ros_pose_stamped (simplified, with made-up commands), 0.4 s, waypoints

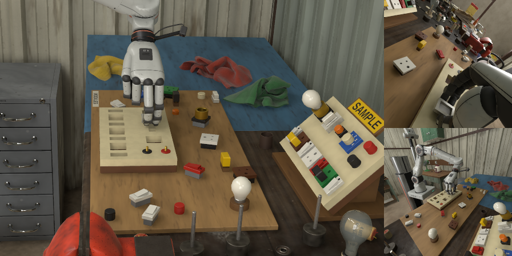R 596 -70 74, -2 -2 -100, -26 -97 2, 28, tips 22 40 176, 34 89 178, 10 90 178, -15 61 79, -31 59 72. Base. Camera 56 -1556 755, 37 83 -41, 92 -38 6
pose: {position: {x: 0.5961, y: -0.0701, z: 0.0740}, orientation: {x: 0.991, y: -0.130, z: -0.010, w: 0.011}}
gripper: {position: 0.0282}
thumb: {thumb_x: 0.0221, thumb_y: 0.0400, thumb_z: 0.1765}
index: {index_x: 0.0340, index_y: 0.0893, index_z: 0.1779}
middle: {middle_x: 0.0096, middle_y: 0.0896, middle_z: 0.1781}
ring: {ring_x: -0.0146, ring_y: 0.0607, ring_z: 0.0792}
little: {little_x: -0.0312, little_y: 0.0595, little_z: 0.0718}
base: {forward: 0.0000, left: 0.0000, turn_left: 0.000}

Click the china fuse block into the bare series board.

pose: {position: {x: 0.5959, y: -0.0700, z: 0.0737}, orientation: {x: 0.991, y: -0.130, z: -0.010, w: 0.012}}
gripper: {position: 0.0464}
thumb: {thumb_x: 0.0211, thumb_y: 0.0301, thumb_z: 0.1763}
index: {index_x: 0.0339, index_y: 0.0985, index_z: 0.1778}
middle: {middle_x: 0.0097, middle_y: 0.0988, middle_z: 0.1780}
ring: {ring_x: -0.0146, ring_y: 0.0585, ring_z: 0.0849}
little: {little_x: -0.0308, little_y: 0.0573, little_z: 0.0765}
base: {forward: 0.0000, left: -0.0001, turn_left: 0.000}
